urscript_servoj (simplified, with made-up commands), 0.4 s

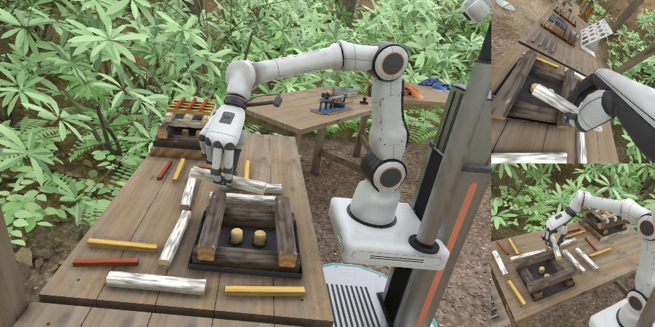R joints -7 6 98 17 76 -101, 560 195 153, 1 1 -100, 28 96 1, 21, tips 21 46 176, 34 88 178, 9 88 177, -14 61 79, -31 60 72. Torso joints 339. Base. Camera 493 1058 600, 2 -91 -42, -100 -5 6
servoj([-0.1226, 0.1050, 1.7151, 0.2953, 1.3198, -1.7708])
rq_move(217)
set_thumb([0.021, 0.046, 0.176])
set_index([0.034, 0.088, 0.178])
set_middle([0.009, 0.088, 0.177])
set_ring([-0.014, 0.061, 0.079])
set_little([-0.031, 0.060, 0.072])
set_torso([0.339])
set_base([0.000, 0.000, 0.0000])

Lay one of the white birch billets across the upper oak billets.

servoj([-0.1731, 0.0614, 1.7933, 0.2592, 1.4570, -1.9915])
rq_move(244)
set_thumb([0.024, 0.066, 0.170])
set_index([0.032, 0.077, 0.175])
set_middle([0.008, 0.079, 0.174])
set_ring([-0.014, 0.062, 0.079])
